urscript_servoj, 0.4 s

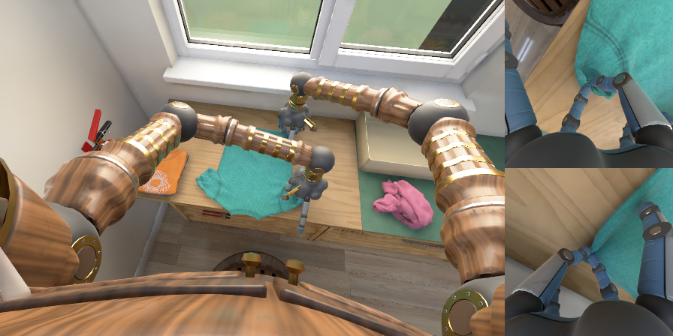R joints 21 71 -105 70 76 -70 -35, 748 -64 872, 0 0 -100, 0 100 0, 0, tips 0 -10 181, 116 0 177, 0 9 179, -116 0 177. L joints 11 59 -106 100 56 -82 6, 457 -136 860, 0 0 -100, 1 100 0, 6, tips 0 20 179, 146 0 157, 0 -6 181, -143 0 160. Torso joints 485. Base. Camera 102 9 1711, 46 7 -88, 15 -99 0
servoj([0.3652, 1.2365, -1.8275, 1.2298, 1.3190, -1.2259, -0.6155]) # right
rq_move(255) # right
set_thumb([0.000, -0.010, 0.181]) # right
set_index([0.116, 0.000, 0.177]) # right
set_middle([0.000, 0.009, 0.179]) # right
set_ring([-0.116, 0.000, 0.177]) # right
servoj([0.1885, 1.0378, -1.8484, 1.7480, 0.9837, -1.4236, 0.1031]) # left
rq_move(248) # left
set_thumb([0.000, 0.020, 0.179]) # left
set_index([0.146, 0.000, 0.157]) # left
set_middle([0.000, -0.006, 0.181]) # left
set_ring([-0.143, 0.000, 0.160]) # left
set_torso([0.485])
set_base([0.000, 0.000, 0.0000])

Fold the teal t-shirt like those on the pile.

set_thumb([0.000, 0.022, 0.159]) # right
set_middle([0.000, -0.029, 0.149]) # right
servoj([0.1898, 1.0347, -1.8542, 1.7425, 0.9823, -1.4228, 0.1010]) # left
rq_move(255) # left
set_thumb([0.000, -0.007, 0.162]) # left
set_index([0.137, 0.000, 0.164]) # left
set_middle([0.000, 0.032, 0.148]) # left
set_ring([-0.137, 0.000, 0.165]) # left
set_base([0.000, 0.000, 0.0002])
